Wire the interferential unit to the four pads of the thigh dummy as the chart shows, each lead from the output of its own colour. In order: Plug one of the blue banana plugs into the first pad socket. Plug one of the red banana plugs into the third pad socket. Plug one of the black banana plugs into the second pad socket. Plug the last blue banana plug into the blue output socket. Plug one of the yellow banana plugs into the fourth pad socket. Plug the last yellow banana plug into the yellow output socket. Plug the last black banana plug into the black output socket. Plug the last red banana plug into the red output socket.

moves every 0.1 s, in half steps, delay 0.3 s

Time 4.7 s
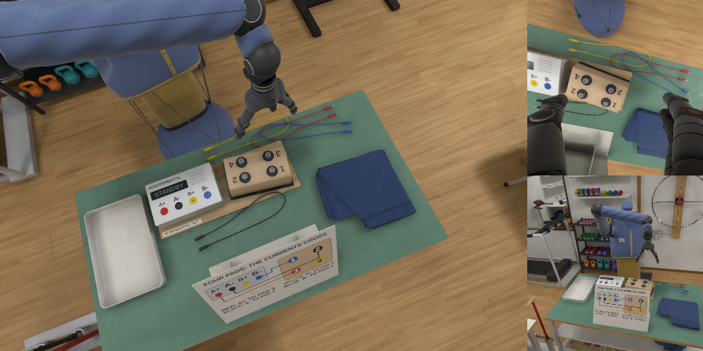C573 R495684352501600500586500551152t500408677i515590678m485590678e387579331

R500498503
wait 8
R501498501t500501500i500499500m500499500
R502492485500498500500t500509500i500491500m500491500
R503486462500492500500t500512500i500488500m500488500
R501478434502476496500t500511499i500489499m500489499
R501472415502458493500t500508499i500490499m500490499
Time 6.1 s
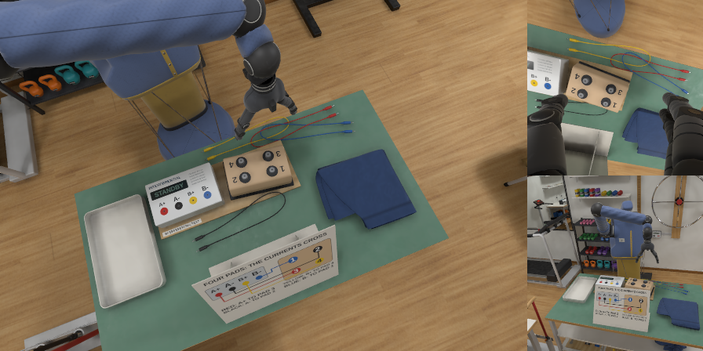C573 R495684350501600500586499551152t500411677i515587679m485587679e387579331

R501470409502444490500t500506500i500489500m500489500e465486492
R502472417500436489500t500506500i500488500m500488500e465486494
R502474422500434489500t500506500i500488500m500488500e469490493
R502474425499434487500t500507500i500488500m500488500e472492493
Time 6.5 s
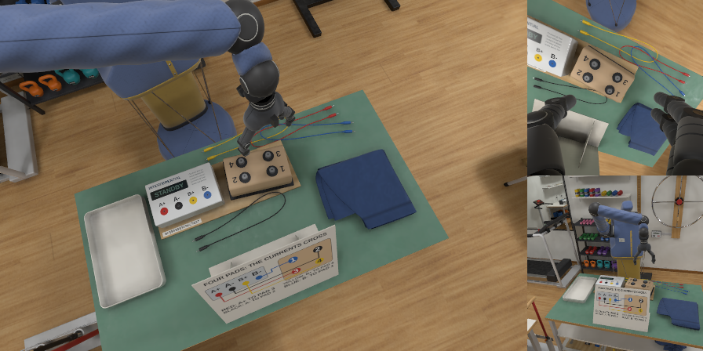C573 R495679333504600503568495573124t500425677i515571678m485571678e380576329

R502474425498436486500t500508500i500488500m500488500e473492495
R502476425498436486500t500509500i500488500m500488500e476494495
R502476425496436484500t500509500i500488497m500488497e482494495
R500474424495436483500t500509500i500488491m500488491
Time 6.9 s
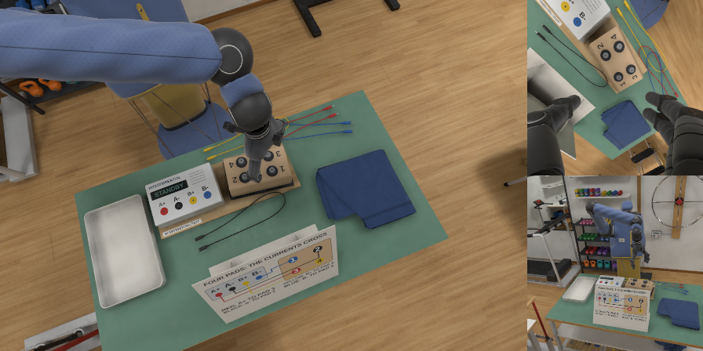C573 R495674316511599507525491596101t500433677i515556678m485556678e374574328

R502474425492436483500t500510500i500487485m500487485
R502476425492436483500t500510500i500488486m500488486
R502476425491436481500t500511494i500489491m500489491
R502476425489438480500t500512489i500490497m500490497
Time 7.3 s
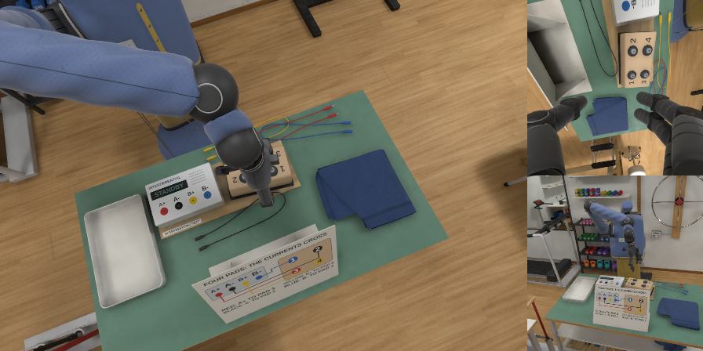C573 R495669299518598511477494597072t500444677i515539669m485539669e370572328

R502474425488438481500t500512484i500494499m500494499e499516484
R502474425488438481500t500512488i500495500m500495500e505528476
R502476425487438480500t500509493i500495500m500495500e505532473
R500476424485440478500t500507498i500495500m500495500e507528478
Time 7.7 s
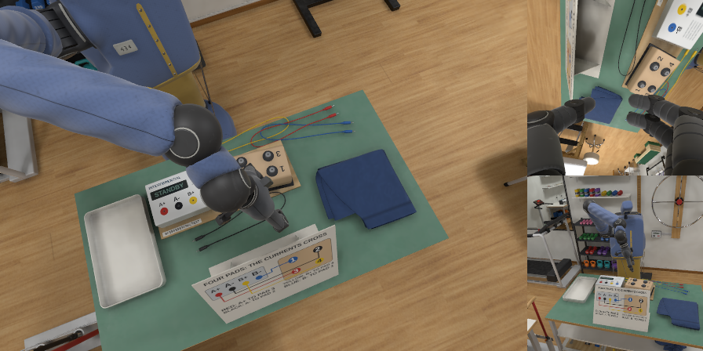C573 R496663281526595515430508571041t500463663i515526660m485526660e369573327

R502474425485440478500t500505500e511530476
R503474427484440477500t500505500e515534475
R503476424481440477500t500503500
R502474419480440475500t500504499i500498499m500498499
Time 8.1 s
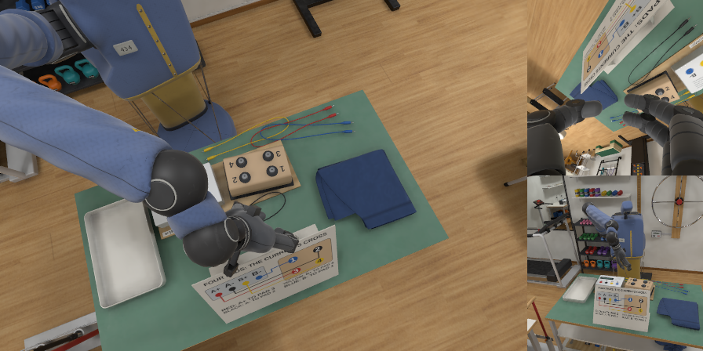C573 R496658264533593519409526532027t500471659i515521660m485521660e370578323

R502472414482446478500t500503500i500500499m500500499
R502472411485456481500t500503499i500498499m500498499
R503478429491474487500t500504498i500497499m500497499
R502484452496490493500t500501500i500501501m500501501
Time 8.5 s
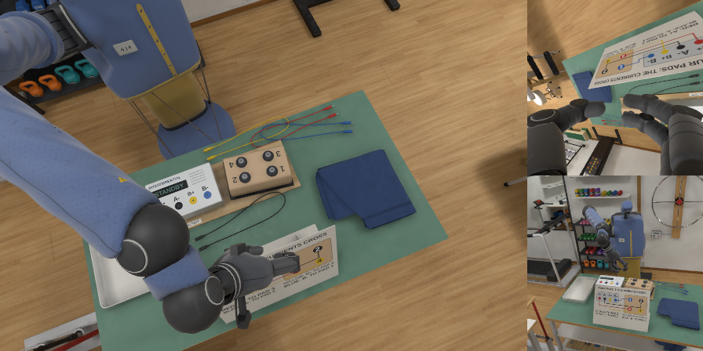C573 R496654248538590522409540493022t500475659i515520660m485520660e374584319

R501488480497498497500
hold
hold
R501498504
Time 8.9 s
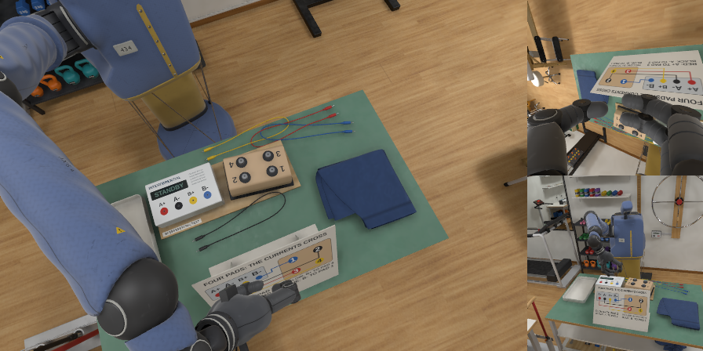C573 R496650236540589523413545479020t500477658i515520660m485520660e380592316

R501500501500500500500
hold
hold
R500492506
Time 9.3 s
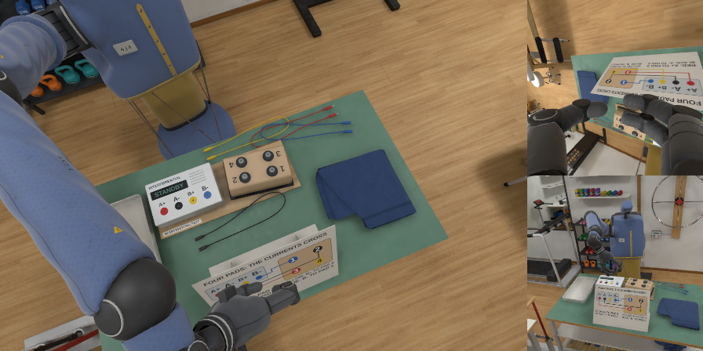C573 R496650236540589523413545479021t500477658i515521660m485521660e380592315

R500484506e512506495
R501476504e513496493
R501470504e512488492
R501466504e510482493
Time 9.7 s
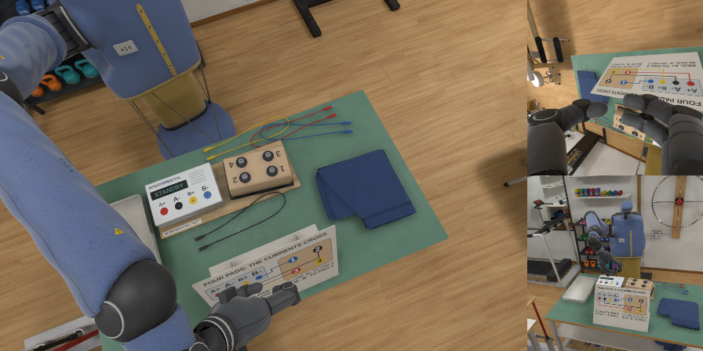C573 R496649236540589523413545479021t500477658i515521660m485521660e380591316

R501458504e512478495
R501448504e514476495
R500446506e514476495
R500452506e512476495
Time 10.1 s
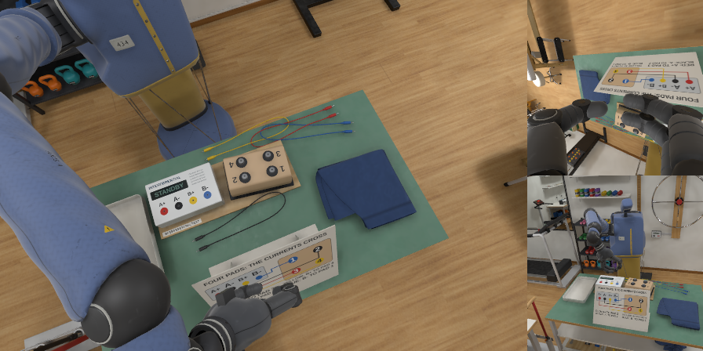C573 R496642236540589523413545479021t500477658i515521660m485521660e380584316

R500458503e513478493
R500460503e512478492
R501458504e510476493
R501458504e510476493
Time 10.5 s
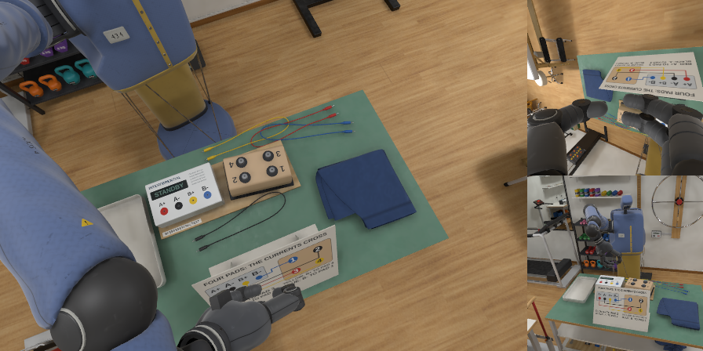C573 R496631236540589523413545479021t500477658i515521660m485521660e380575316

R500456506e513476493
R500458506e513476493
R501454504e513476493
R500456503e512476492
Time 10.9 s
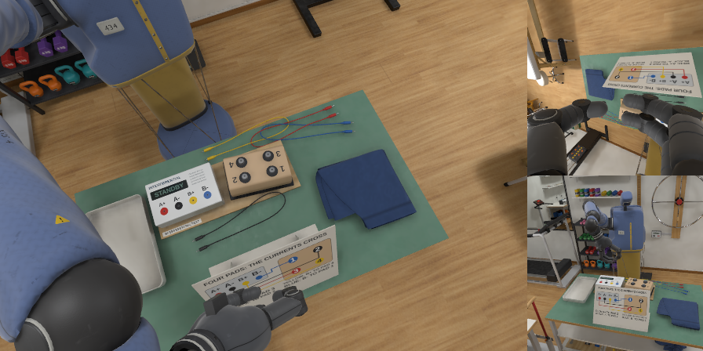C573 R496622236540589523413545479021t500477658i515521660m485521660e380567316

R501454504e512476495
R500460506e510478493
R500460506e513480493
R501458504e512478492
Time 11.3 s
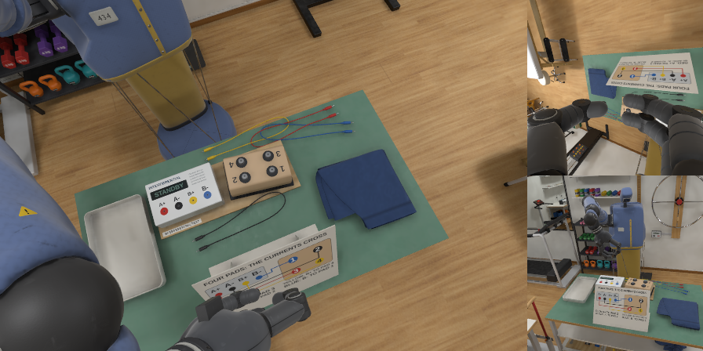C573 R496613236540589523413545479021t500477658i515521660m485521660e380558316

R501456504e512476492
R498456504e513476493
R500456506e513476493
R501454504e513476493
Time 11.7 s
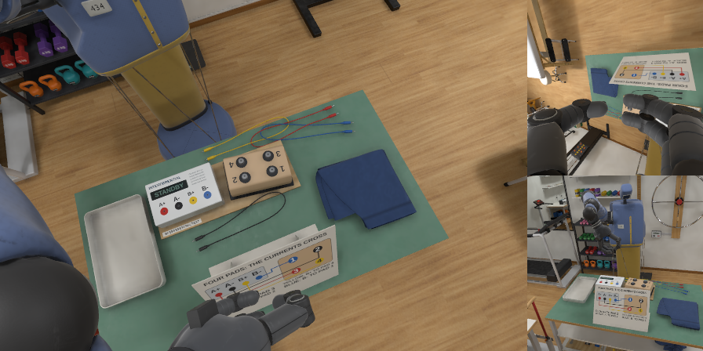C573 R496606236540589523413545479021t500477658i515521660m485521660e380549316

R501456504e513476493
R500456506e513476493
R500454506e513476493
R501454504e513476493
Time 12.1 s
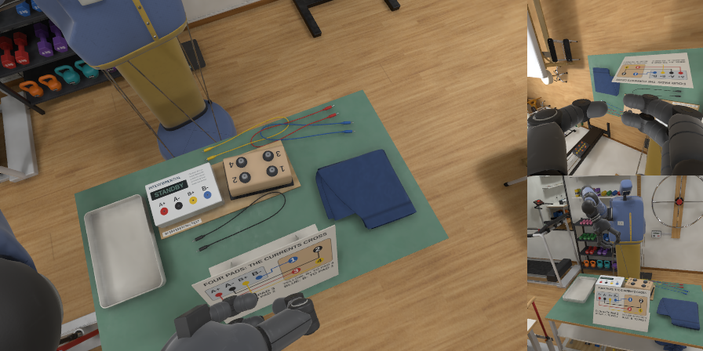C573 R496596236540589523413545479021t500477658i515521660m485521660e380540316

R501456504e513476493
R500456506e513478493
R500456506e513478493
R501456504e513478493
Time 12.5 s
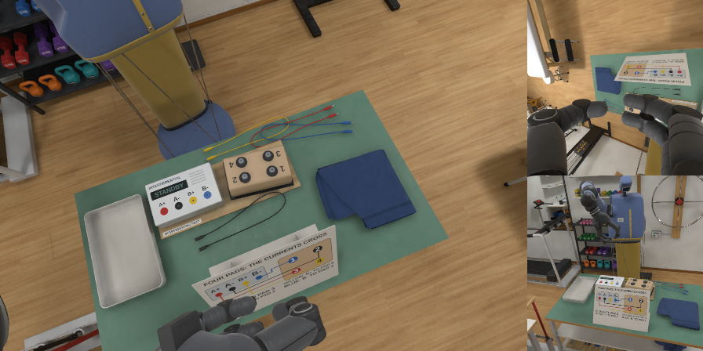C573 R496587236540589523413545479021t500477658i515521660m485521660e380531316

R501456504e513478493
R500458506e513478493
R500458506e513478493
R500460506e512478492
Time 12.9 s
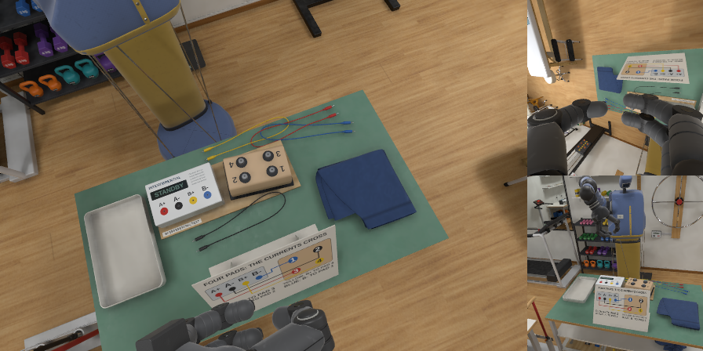C573 R496578236540589523413545479021t500477658i515521660m485521660e380522316

R501464504e512480492
R501472504e513486491
R500482506e513498491
R500490506e512510492
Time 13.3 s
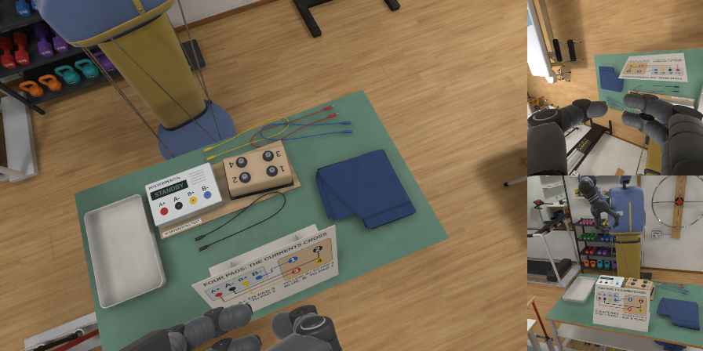C573 R496571236540589523413545479021t500477658i515521660m485521660e380513316

hold
hold
hold
B500501500
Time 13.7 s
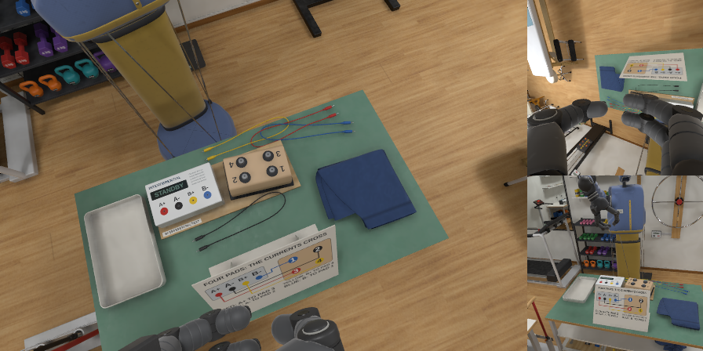C573 R496569236540589523413545479021t500477658i515521660m485521660e380511316

B500505498
B500511495
B501518492
B501525490
B501532487
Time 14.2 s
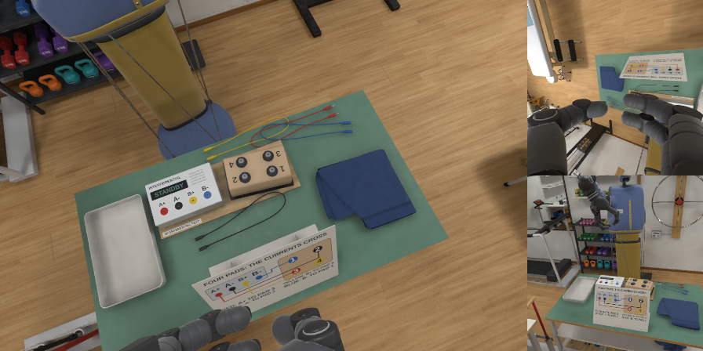C573 R496569235541589522413545480021t500477658i515521660m485521660e381511317

B501539484
B501545482
B502551479
B502556477
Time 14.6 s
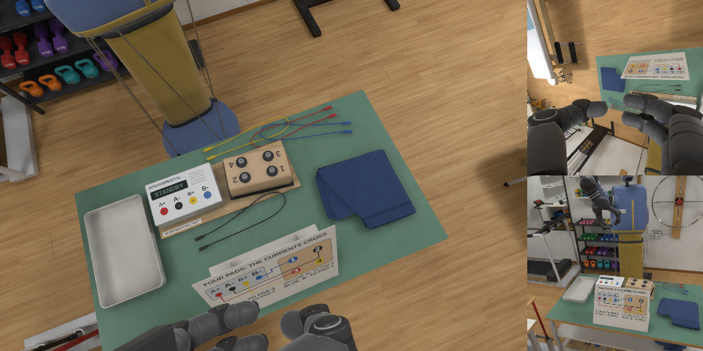C573 R499569237541589521412545482021t500477658i515521660m485521660e387511323

B502560476
B503564474
B503568472
B503571471
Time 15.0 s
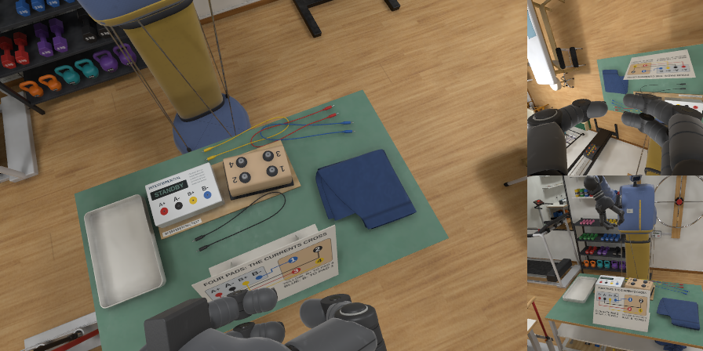C573 R505569240543589518411545489021t500477658i515521660m485521660e398511333

B503572471
B503573470
B503574470
B504574470
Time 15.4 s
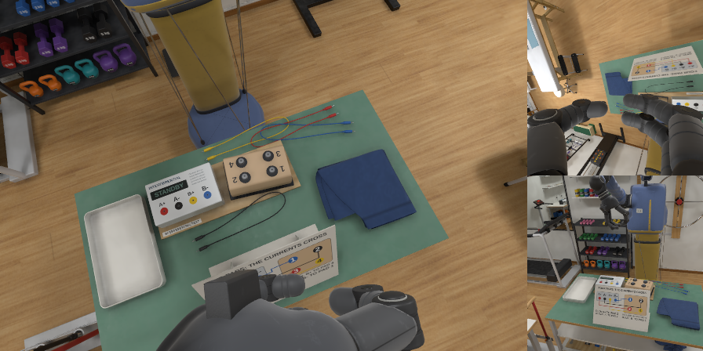C573 R511569243544589515411545495021t500477658i515521660m485521660e413511344

B504573470
B503571471
B503569472
B503565474
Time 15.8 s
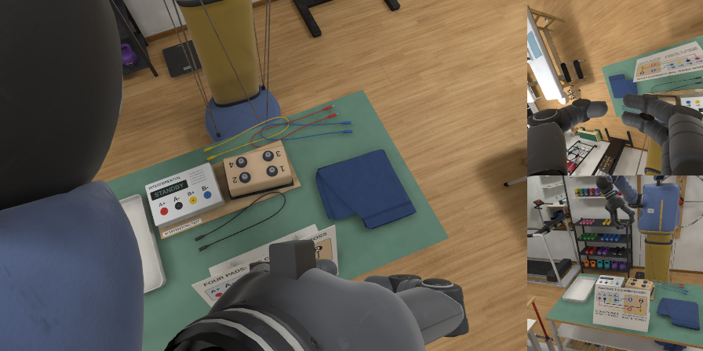C573 R518569245545589511411545503021t500477658i515521660m485521660e430511354

B502561475
B502557477
B502553479
B502547481
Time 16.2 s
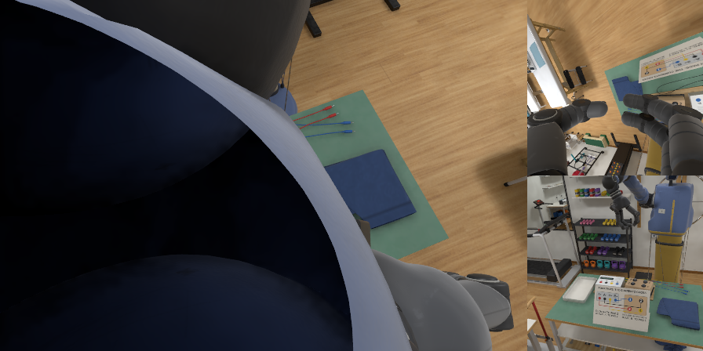C573 R526569247546589507411545511021t500477658i515521660m485521660e445511363

B501541483
B501535486
B501528488
R500496504 B501521491
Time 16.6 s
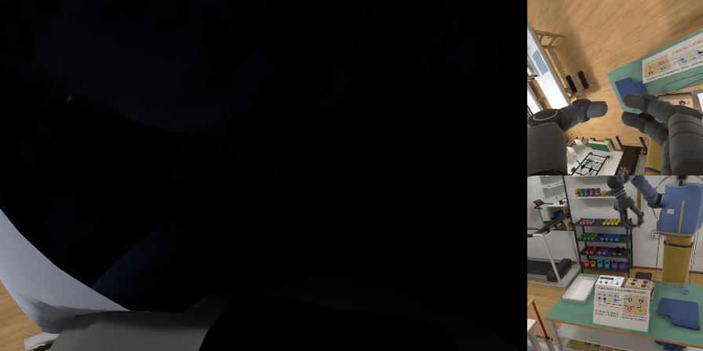C573 R531569247546589504412545516021t500477658i515521660m485521660e457511368

B500514494
hold
hold
hold
